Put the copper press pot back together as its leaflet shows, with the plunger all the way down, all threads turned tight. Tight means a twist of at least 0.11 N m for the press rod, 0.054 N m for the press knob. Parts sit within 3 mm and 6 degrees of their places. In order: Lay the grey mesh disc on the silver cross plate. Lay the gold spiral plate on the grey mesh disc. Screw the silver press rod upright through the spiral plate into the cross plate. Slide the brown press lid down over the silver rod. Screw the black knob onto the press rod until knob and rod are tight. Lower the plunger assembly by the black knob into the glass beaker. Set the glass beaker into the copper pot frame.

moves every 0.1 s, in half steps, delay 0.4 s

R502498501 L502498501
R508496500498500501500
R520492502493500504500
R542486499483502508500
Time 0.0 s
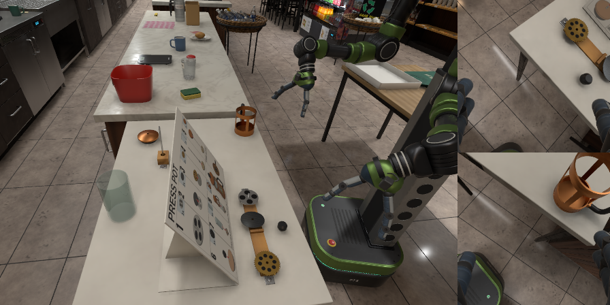C538 R575627499458588479427481566126t500425646i512574647m488574647e670573536 L589627355461587471423487563126t500575645i512426647m488426647e677575429

R565478498471502513500
R590470496462504516500
R612462494452504522500
R614458493452504522500
R606460492454504522500
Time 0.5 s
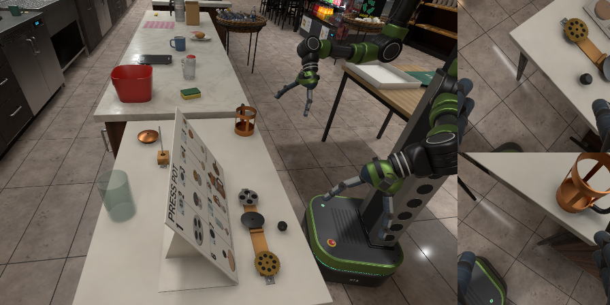C538 R579625499456586474428483567126t500425646i512574647m488574647e675574537 L589627355461587471423487563126t500575645i512426647m488426647e677575429

R583468494464504517500
R559480496473502513500
R534488497483500508500
hold
hold
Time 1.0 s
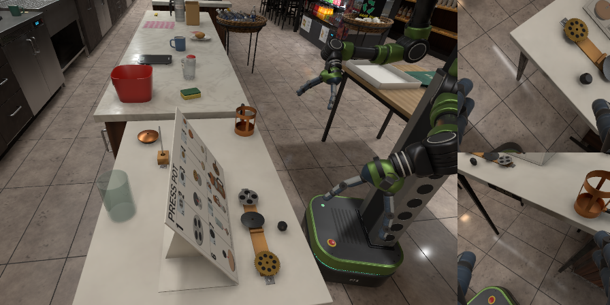C538 R603616496442563449432497573126t500425646i512574647m488574647e709573539 L590627355461587471423486563126t500575645i512426647m488426647e677575429

R504500501
hold
hold
hold
hold
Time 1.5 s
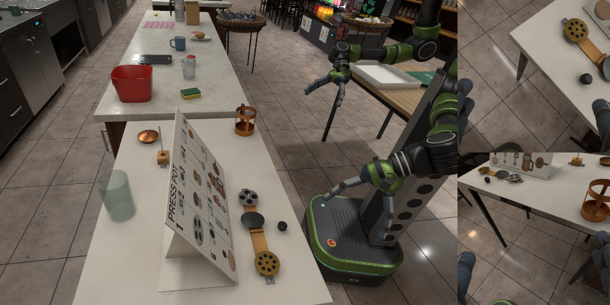C538 R607615496440557444432500573126t500425646i512574647m488574647e714572538 L589627355461587471423487563126t500575645i512426647m488426647e677575429

R504498501
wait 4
B505500505
B513501513
B522502521
B530504528
B538505535
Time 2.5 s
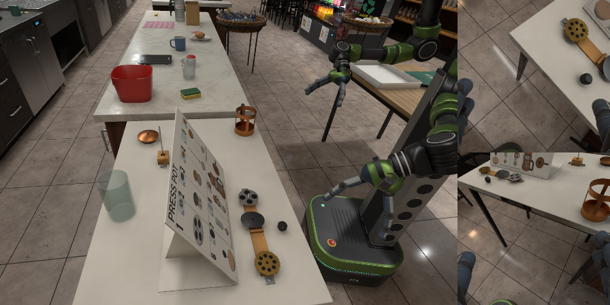C538 R607614496440557444432500573126t500425646i512574647m488574647e714571538 L589627355461587471423487563126t500575645i512426647m488426647e677575429

B544505542
B549506548
B553507552
B556508554
B558508556
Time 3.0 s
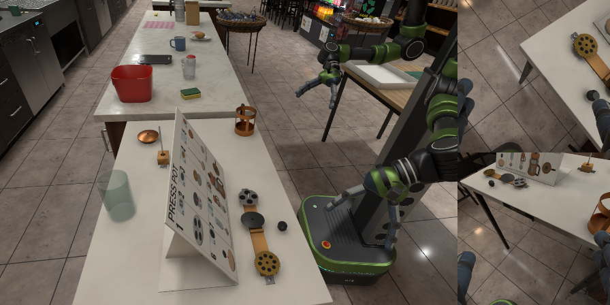C538 R591614485446557438425500566126t500425646i512574647m488574647e689571539 L588627344464587467417486554126t500575645i512426647m488426647e665575426

B559508557
B559508557
B558508555
B554507552
B549506548
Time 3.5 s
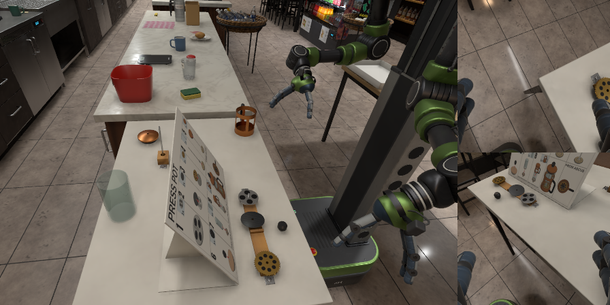C538 R565614463458557429414500551126t500425646i512574647m488574647e655571534 L588627323471587461408487538126t500575645i512426647m488426647e650575419

B544505543
B538505537
B531504530
B523502523
B515501515
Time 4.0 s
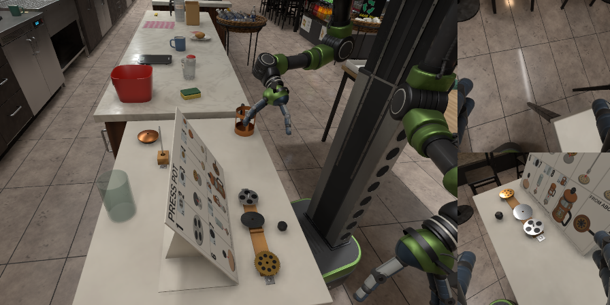C538 R540615432474558422405500532126t500425646i512574647m488574647e614571521 L591627300480587456403487518126t500575645i512426647m488426647e633575407

hold
hold
hold
hold
hold
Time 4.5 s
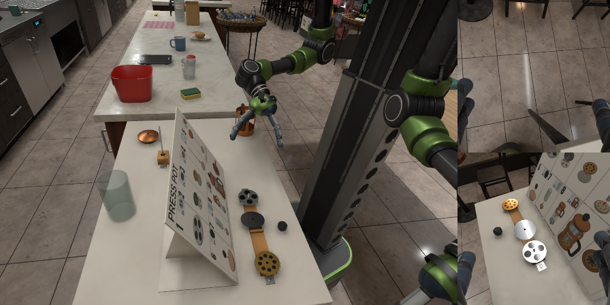C538 R530615414482558420402500522126t500425646i512574647m488574647e595571511 L595628289485587454401487508126t500575645i512426647m488426647e626575400

hold
L491502510502500499500t500492500i500508500m500508500
L483502524505500497500t500488500i500512500m500512500
L467506545509500496500t500488500i500512500m500512500
L449508564516500496500t500489500i500511500m500511500
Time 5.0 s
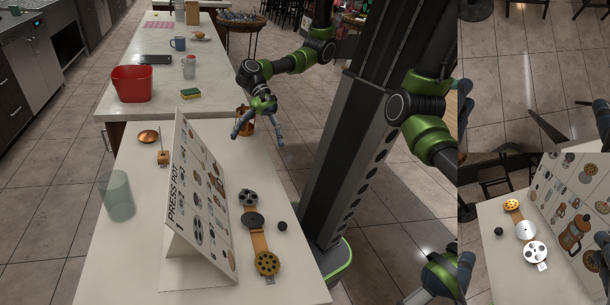C538 R531614415482557420402500522126t500425646i512574647m488574647e595571511 L596627289484587454401486508126t500575645i512426647m488426647e626575400

L431514582521498493500t500489500i500511500m500511500
L418516593523498492500t500489500i500511500m500511500
L412518600525498492500t500495500i500504500m500504500
L411518604525498492500i500501500m500501500
L411520604527500493500t500496500i500503500m500503500
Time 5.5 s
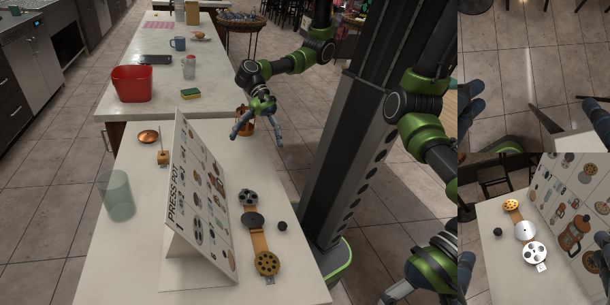C538 R531614415482557420402500522126t500425646i512574647m488574647e595571511 L589629298487591460401489507102t500560646i512441647m488441647e627575404

L413520604527500493500t500486500i500511500m500511500
L413518604527500491500t500498500i500501500m500501500
L413518602527498493500t500489499i500509500m500509500
L420516594525498492500t500506500i500496500m500496500
L429516582521498493500
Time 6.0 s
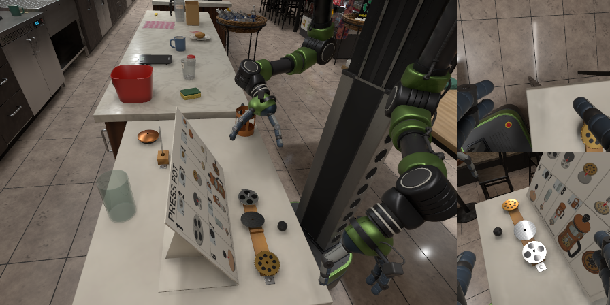C538 R531614415482557420402500522126t500425646i512574647m488574647e595571511 L571633318494597476400494504088t500553646i512448647m488448647e630575408

L448512560516500496500t500507500
L466506540511500499500
L483502522
L495500511504500501500
hold
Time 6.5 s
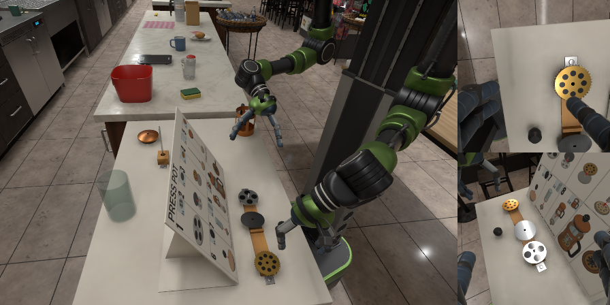C538 R531614415482557420402500522126t500425646i512574647m488574647e595571511 L553637340501600495400501502078t500547646i512453647m488453647e630575404

hold
hold
hold
hold
hold
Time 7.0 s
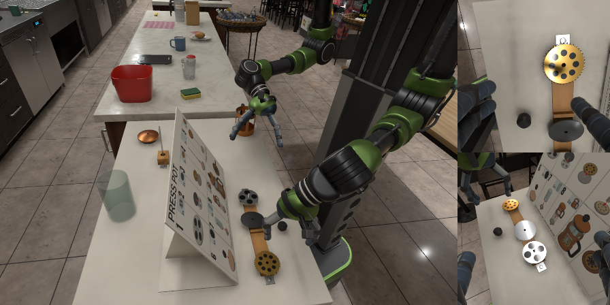C538 R531614415482557420402500522126t500425646i512574647m488574647e595571511 L548639345501600500400501502083t500550646i512450647m488450647e629575402

hold
L497500510
L488502520500502500500
L475508537
L462512554500504500500
L449518571500506500500
L441520583500508500500
L442520581500508500500
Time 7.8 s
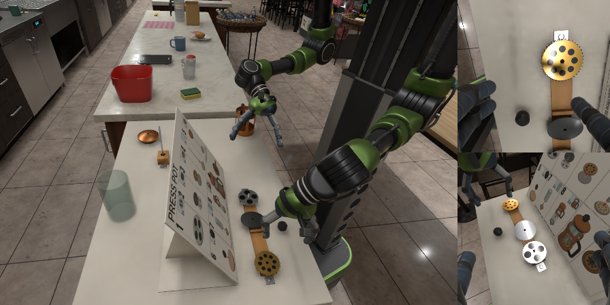C538 R531614415482557420402500522126t500425646i512574647m488574647e595571511 L546639348501600500400501503083t500550646i512450647m488450647e629575402

L448518573
L464514554501504502500
L478508535
L488502520
hold
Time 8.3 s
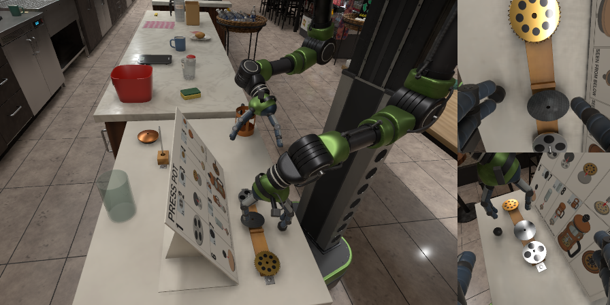C538 R531614415482557420402500522126t500425646i512574647m488574647e595571511 L535643363502600500400502507083t500550646i512450647m488450647e628575400

L501500502500500500500
hold
hold
L511498499500502494500
L523500498498502485500
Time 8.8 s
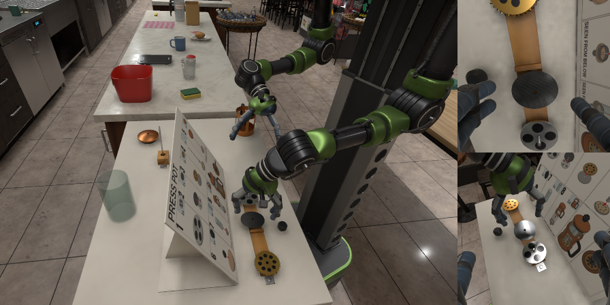C538 R531614415482557420402500522126t500425646i512574647m488574647e595571511 L530645369501600500400501509083t500550646i512450647m488450647e626575399

L536500498497502472500
L547504497496502463500
L549506495496502463500
L543510495497502468500
L530514498498500479500
L516518500
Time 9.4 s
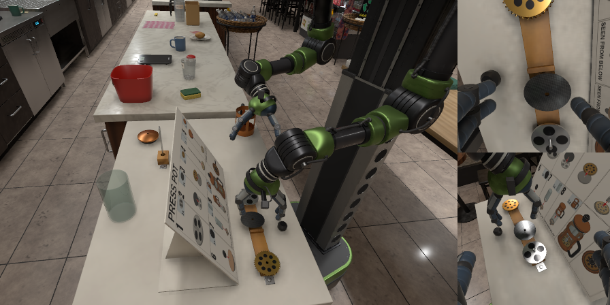C538 R531614415482557420402500522126t500425646i512574647m488574647e595571511 L535645369513599499401513510083t500550646i512450647m488450647e625575399

L506518500499500496500
L502516501
L502510501
L502506501
L503504497
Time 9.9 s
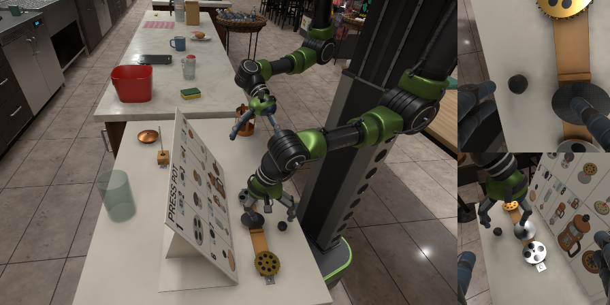C538 R531614415482557420402500522126t500425646i512574647m488574647e595571511 L542649368531595497405531510083t500550646i512450647m488450647e621575398

L506504493t500501500
L508502488
L509502484
L510502480
L510502480t500501500
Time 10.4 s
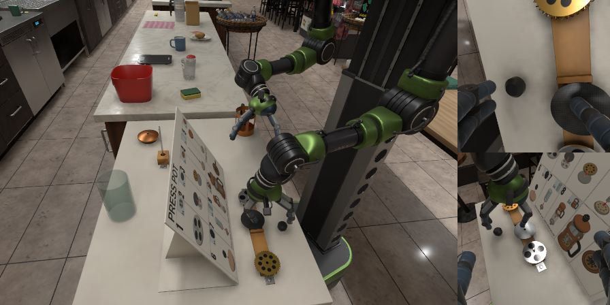C538 R531614415482557420402500522126t500425646i512574647m488574647e595571511 L542650367530595497405531510082t500550646i512450647m488450647e621575397

L510502478
L510502480t500501500
L509502482t500501500
L508502486
hold
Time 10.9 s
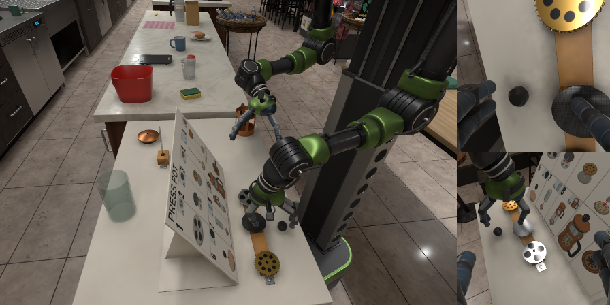C538 R531614415482557420402500522126t500425646i512574647m488574647e595571511 L543650363530595497405530510083t500550645i512450647m488450647e621575397

hold
hold
hold
L504498501
L504490501
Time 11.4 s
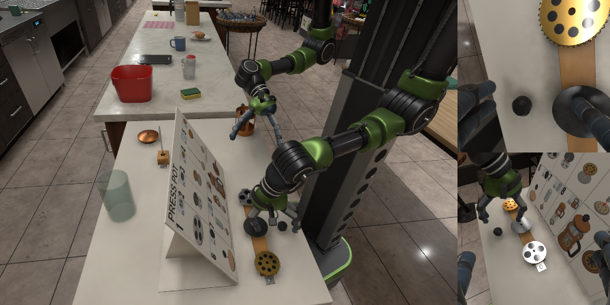C538 R531614415482557420402500522126t500425646i512574647m488574647e595571511 L544650360530595497405530510083t500551645i512450647m488450647e620575397

L504476501
L501462502
L496454505501500504500t500499500
L487456509502502509500
L474470518503504518500
L459488526503504526500
L452506532503506532500
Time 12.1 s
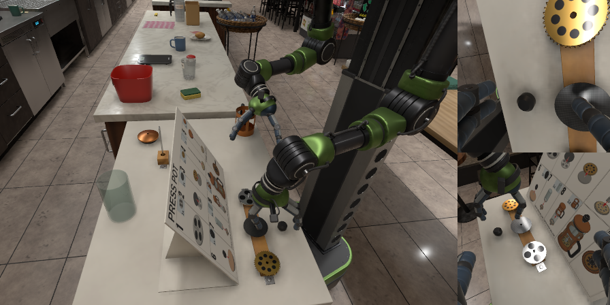C538 R531614415482557420402500522126t500425646i512574647m488574647e595571511 L544645361530595497405530510084t500551645i512450647m488450647e622575397

L449518533505506535500
L459520528504504530500
L472516519502502521500
L485508510
hold
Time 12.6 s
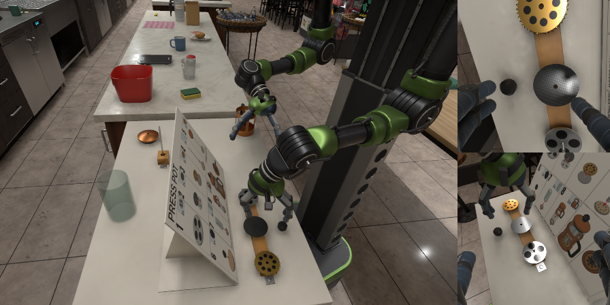C538 R531614415482557420402500522126t500425646i512574647m488574647e595571511 L535643366511599499402511514083t500551645i512450647m488450647e624575399

L499500502501500502500
hold
hold
L502504499500506500500
L504512495500512500500
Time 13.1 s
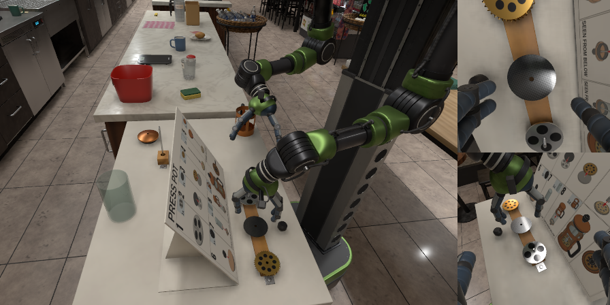C538 R531614415482557420402500522126t500425646i512574647m488574647e595571511 L530645368502600500401502515083t500551645i512450647m488450647e625575399

L503522490500516500500
L503530488499516502500
L503536490499516502500
L502538492500514500500
L503534497
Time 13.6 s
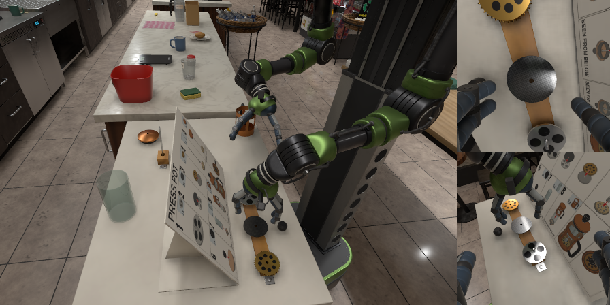C538 R531614415482557420402500522126t500425646i512574647m488574647e595571511 L531647368502600500402502521083t500551645i512450647m488450647e624575399

L502528499
L502518499
L502510501
L502506501
hold
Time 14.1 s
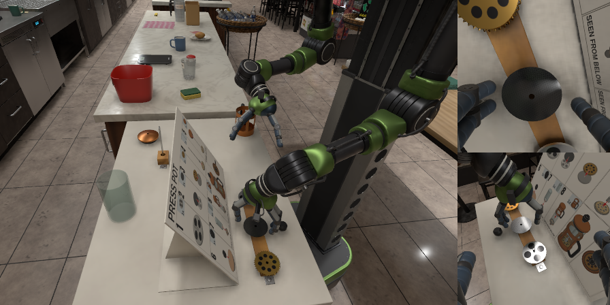C538 R531614415482557420402500522126t500425646i512574647m488574647e595571511 L531654366502600500404502529083t500551645i512450647m488450647e622575397

hold
hold
L503498503
L503496503t500496500i500503500m500503500
Lt500495500i500504500m500504500
Lt500495500
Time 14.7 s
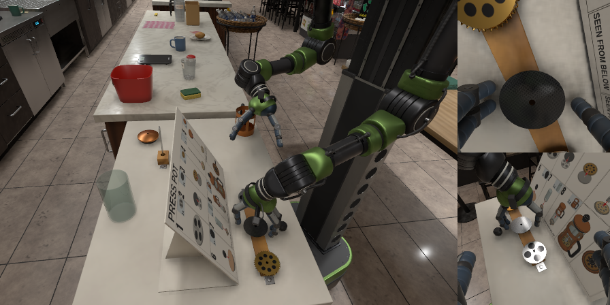C538 R531614415482557420402500522126t500425646i512574647m488574647e595571511 L531657366502600500404502529083t500551645i512450647m488450647e621575397

Lt500495500i500504500m500504500
Lt500495500i500504500m500504500
Lt500495500i500504500m500504500
Lt500495500i500505500m500505500
Lt500495500i500505500m500505500
Lt500499500i500500499m500500499
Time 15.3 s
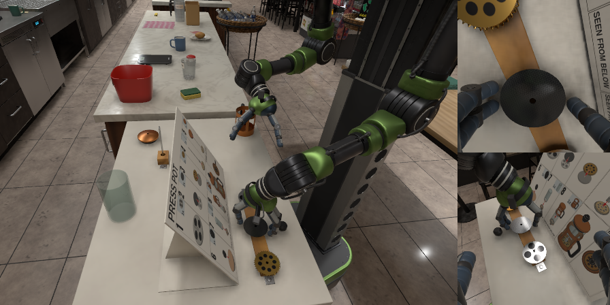C538 R531614415482557420402500522126t500425646i512574647m488574647e595571511 L531656366502600500404502529073t500545645i512455647m488455647e621575397

Lt500497500i500502500m500502500
Lt500496500
Li500503500m500503500
Lm500504500
Li500504500
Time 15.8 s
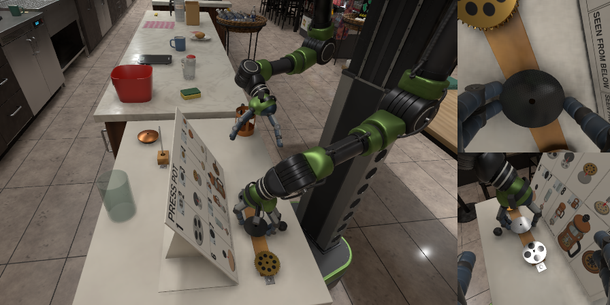C538 R531614415482557420402500522126t500425646i512574647m488574647e595571511 L531656366502600500404502529066t500541645i512458647m488457647e621575397

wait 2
L504492501
L502486501
L499476502500504500500
L493470504500508500500
L483466508500518500500
L474468509500528500500
L463476513500540500500
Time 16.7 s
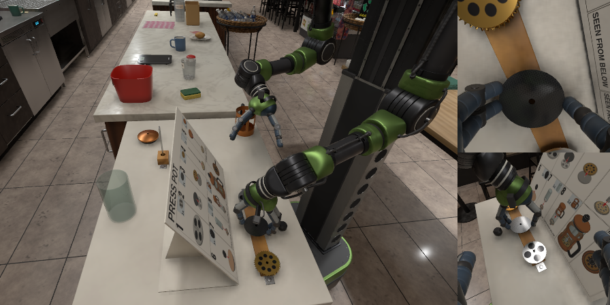C538 R531614415482557420402500522126t500425646i512574647m488574647e595571511 L531655366502600500404502529065t500541646i512458647m488458647e622575397

L456484517500548500500
L454490516500550500500
L460494516502544501500
L471496513502532501500
L483498510500522500500
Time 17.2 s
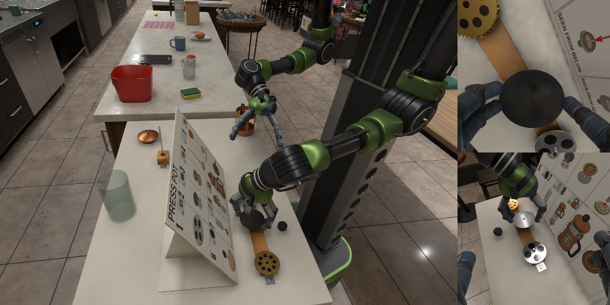C538 R531614415482557420402500522126t500425646i512574647m488574647e595571511 L526649368502600499412502548065t500541646i512458647m488458647e616574395

L492498506500512500500
hold
hold
hold
L507498512
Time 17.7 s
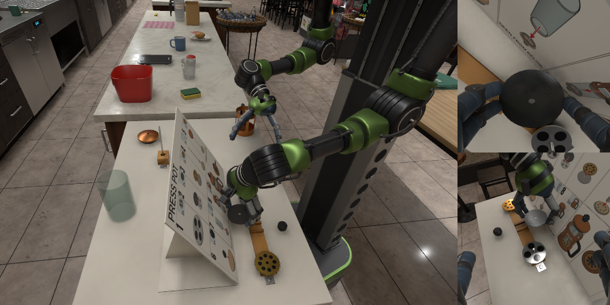C538 R531614415482557420402500522126t500425646i512574647m488574647e595571511 L518648371502600499429502570065t500541646i512458647m488458647e607573392

L513498529
L524498555
L531498575
L537500589
L537500589
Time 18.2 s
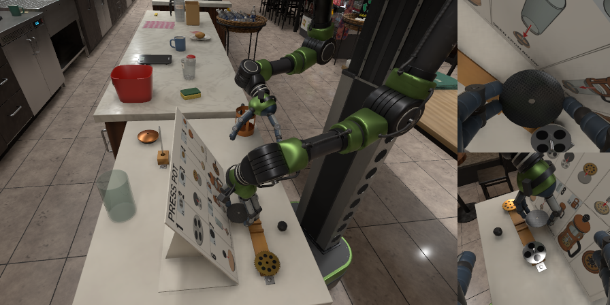C538 R531614415482557420402500522126t500425646i512574647m488574647e595571511 L519648373502600499429502571065t500541646i512458647m488458647e609573392

L531504573
L523508552
L513514529
L507518512
L503520503
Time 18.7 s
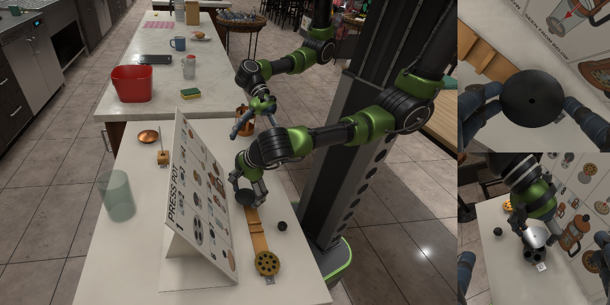C538 R531614415482557420402500522126t500425646i512574647m488574647e595571511 L526648390502600499429502571065t500541646i512458647m488458647e620575398

L502522501499500502500
L502520501
L502518501
L502512501
L502508501
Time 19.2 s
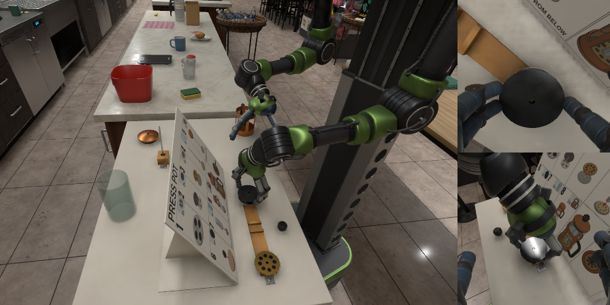C538 R531614415482557420402500522126t500425646i512574647m488574647e595571511 L527652394502600499429502571065t500541646i512458647m488458647e621575398

hold
hold
hold
Li500502500m500502500
Lt500499500i500501500m500501500
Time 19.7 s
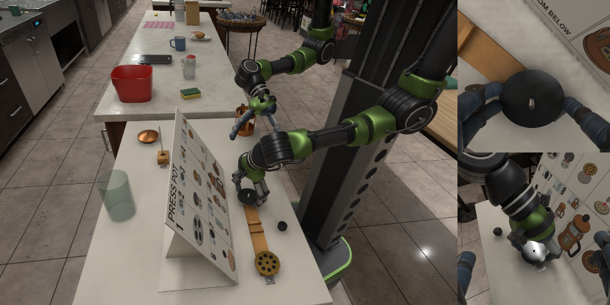C538 R531614415482557420402500522126t500425646i512574647m488574647e595571511 L527655394501600499429501571065t500541646i512458647m488458647e620575398

Lt500501500i500499500m500499500
Lt500502500i500498500m500498500
Lt500504500i500496500m500496500
Lt500505500i500495500m500495500
Lt500506500
Lm500498500
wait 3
L502492501t500502500i500499500m500498500
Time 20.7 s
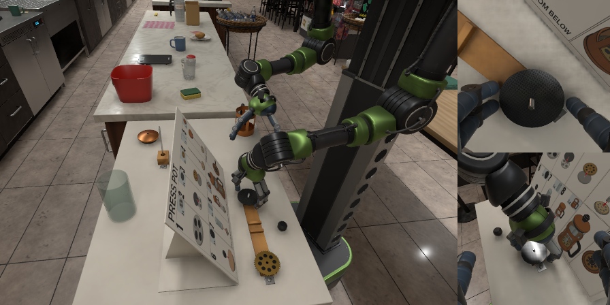C538 R531614415482557420402500522126t500425646i512574647m488574647e595571511 L527655394501600499429501571077t500547646i512453647m488453647e620575398

L502484501
L501470498
L503460490500498500500
L506456471500492500500
L511460447500486500500
L515472417500478500500
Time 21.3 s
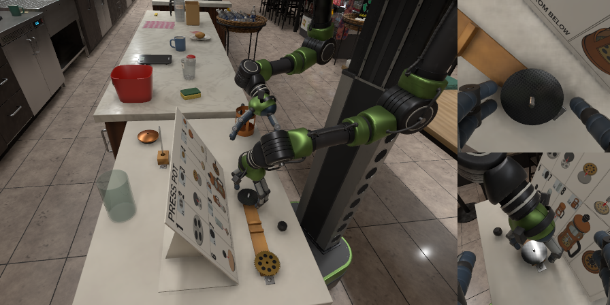C538 R531614415482557420402500522126t500425646i512574647m488574647e595571511 L527654394501600499429501571081t500550646i512452647m488451647e621575398

L520484391500474500500
L523492374500468500500
L523494365498466499500
L524496363498466499500
L522498363498466499500
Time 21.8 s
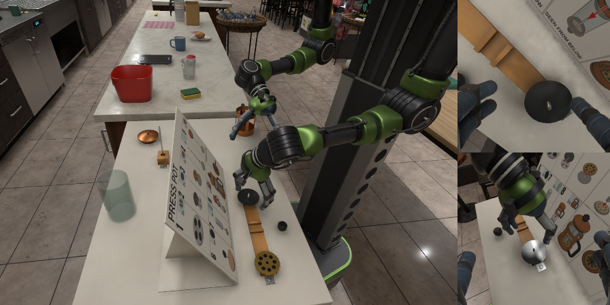C538 R531614415482557420402500522126t500425646i512574647m488574647e595571511 L529645380501600499421501562081t500550646i512452647m488451647e623575398

L521498375498468499500
L518498391498472499500
L515498419498480499500
L511498445498486499500
L506498473
